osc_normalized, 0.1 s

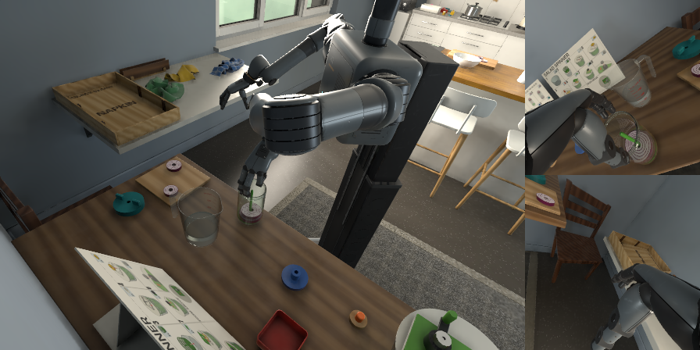R 403 -459 78, 0 0 -100, 100 0 0, 96, tips 17 -13 122, 29 106 123, 6 107 125, -18 107 121. L 356 153 152, 0 0 -100, -56 -83 0, 71, tips 17 -3 124, 28 -90 125, 6 -91 125, -13 -41 61. Base. Camera 436 794 747, -12 -75 -65, -99 8 10

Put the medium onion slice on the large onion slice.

[0.000, 0.000, 0.000, 0.000, 0.000, 0.000, -1.00, 0.000, 0.000, 0.000, 0.000, 0.000, 0.000, 0.000, 0.000, 0.000, 0.000, 0.000, 0.000, 0.005, -0.003, 0.007, 0.000, 0.000, 0.000, -0.50, 0.000, 0.000, 0.000, 0.000, 0.000, 0.000, 0.000, 0.000, 0.000, 0.000, 0.002, 0.008, 0.000, 0.000, 0.000]
